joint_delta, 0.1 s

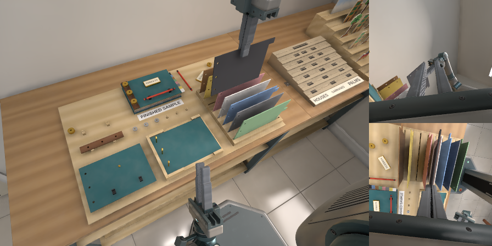R joints 100 29 -93 100 -72 93 -19, 558 -113 300, -16 0 -99, -99 0 16, 2. L joints 18 42 -102 107 -124 -97 15, 331 146 156, 68 -26 68, -71 0 71, 20. Torso joints 791. Base. Camera 201 310 695, 45 -30 -84, -47 -88 6

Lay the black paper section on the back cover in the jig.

R465411509431599528529498 L500500500500499500500500 B500500500
